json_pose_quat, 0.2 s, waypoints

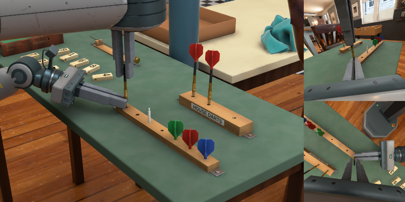R 616 6 962, 0 0 -100, -60 80 0, 15. L 608 11 881, 77 -59 -26, -61 -80 1, 6. Base. Camera 156 -1024 1432, 41 80 -44, 88 -47 -2
{"right": {"position": [0.616, 0.006, 0.962], "rotation": [0.002, 0.316, -0.949, 0.002], "gripper": 0.015}, "left": {"position": [0.608, 0.011, 0.881], "rotation": [0.197, 0.753, -0.252, 0.575], "gripper": 0.006}, "base": [0.000, 0.000, 0.000]}

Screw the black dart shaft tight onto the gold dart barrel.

{"right": {"rotation": [0.002, 0.315, -0.949, 0.002], "gripper": 0.010}, "left": {"position": [0.607, 0.011, 0.881], "rotation": [0.193, 0.756, -0.253, 0.572], "gripper": 0.000}, "base": [-0.001, 0.000, 0.000]}
